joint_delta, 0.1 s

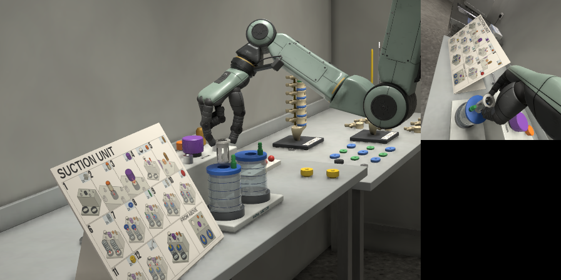R joints 9 5 117 28 -96 -42, 535 39 212, 0 0 -100, 73 68 0, 19, tips 20 30 148, 20 83 149, 8 54 76, -14 51 68. Torso joints 779. Base. Camera -27 1564 568, 35 -91 -22, -93 -35 -4

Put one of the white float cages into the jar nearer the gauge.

R501498495501506496485t501508498i501492498m500500500r500500500 B500500500
